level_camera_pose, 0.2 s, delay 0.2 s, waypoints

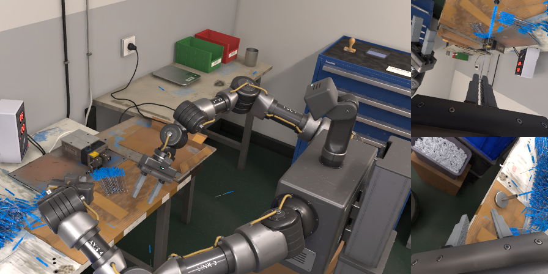R -98 893 1106, -38 79 -47, -84 -51 -19, 45. L -267 794 1029, 2 33 94, -100 0 2, 6. Camera 1019, 5 51 86, 99 -11 0
R475723526462579453416449481045 L433699507502533594400500502006

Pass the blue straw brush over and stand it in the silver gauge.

R475723527 L433702507502533594400500503000
